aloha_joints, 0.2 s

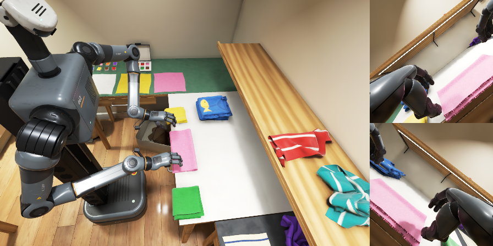R joints -29 22 -28 115 -62 -21 72, 453 -152 882, 57 5 -82, 81 8 58, 50, tips 17 13 124, 27 80 125, 6 80 124, -16 80 121. L joints 51 57 -113 118 -41 -78 127, 456 89 882, 57 -8 -82, -81 11 -57, 50, tips 17 -13 124, 27 -80 124, 6 -80 125, -16 -80 121. Torso joints 721. Base. Camera 402 -578 1721, 14 62 -77, 99 -16 5
[0.892, 0.987, -1.966, 2.056, -0.717, -1.359, 2.213, 0.52, 0.017, -0.013, 0.124, 0.027, -0.080, 0.124, 0.006, -0.080, 0.125, -0.016, -0.080, 0.121, -0.514, 0.379, -0.489, 2.013, -1.074, -0.363, 1.256, 0.52, 0.017, 0.013, 0.124, 0.027, 0.080, 0.125, 0.006, 0.080, 0.124, -0.016, 0.080, 0.121, 0.721, 0.000, 0.000, 0.000]

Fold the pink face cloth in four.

[0.891, 0.985, -1.966, 2.055, -0.718, -1.360, 2.213, 0.52, 0.017, -0.013, 0.123, 0.027, -0.081, 0.124, 0.006, -0.080, 0.125, -0.016, -0.080, 0.121, -0.514, 0.378, -0.489, 2.013, -1.077, -0.363, 1.257, 0.52, 0.016, 0.013, 0.124, 0.027, 0.080, 0.125, 0.006, 0.081, 0.124, -0.015, 0.080, 0.121, 0.721, 0.000, 0.000, 0.000]
